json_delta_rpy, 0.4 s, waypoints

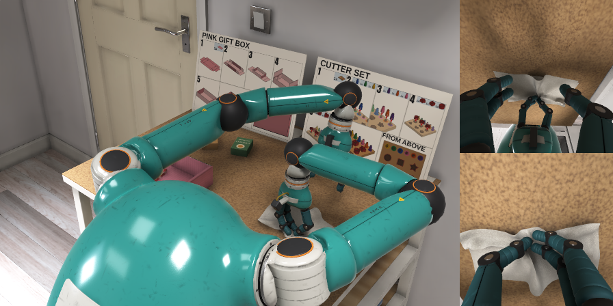R 422 -31 16, 0 0 -100, 8 100 0, 0, tips 0 -15 143, 12 2 143, -12 -3 145. L 561 -40 102, -24 2 -97, -5 -100 -1, 75, tips 0 47 146, 12 -46 147, -12 -46 147. Base. Camera -496 -550 897, 67 53 -53, 62 -78 0

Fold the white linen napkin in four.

{"right": {"position": {"x": 0.0, "y": 0.1, "z": 2.8}, "rotation": {"roll": -0.2, "pitch": 0.1, "yaw": 0.4}, "thumb": {"thumb_x": 0.0, "thumb_y": 11.3, "thumb_z": -4.7}, "index": {"index_x": 0.0, "index_y": -6.4, "index_z": -2.7}, "middle": {"middle_x": 0.0, "middle_y": -9.9, "middle_z": -4.8}}, "left": {"position": {"x": 0.5, "y": -0.2, "z": -0.1}, "rotation": {"roll": -0.2, "pitch": 0.2, "yaw": 0.7}, "thumb": {"thumb_x": 0.0, "thumb_y": 0.3, "thumb_z": 0.0}, "index": {"index_x": 0.0, "index_y": -0.4, "index_z": 0.0}, "middle": {"middle_x": 0.0, "middle_y": -0.4, "middle_z": 0.0}}, "base": {"forward": 0.4, "left": 0.5, "turn_left": 0.0}}
